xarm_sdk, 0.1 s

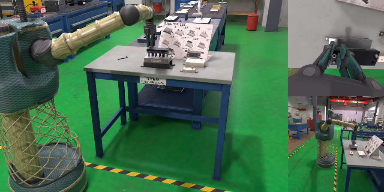R 848 -284 157, 6 1 -100, 23 -97 0, 18. Base. Camera -621 -1765 706, 62 66 -42, 72 -69 -3
arm.set_servo_cartesian([848.0, -284.2, 157.3, 179.8, -3.4, 13.5])
arm.set_gripper_position(136)
base.move(0.0, 0.0, 0.0)

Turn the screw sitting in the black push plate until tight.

arm.set_servo_cartesian([845.0, -278.5, 156.8, 180.2, -3.7, 39.0])
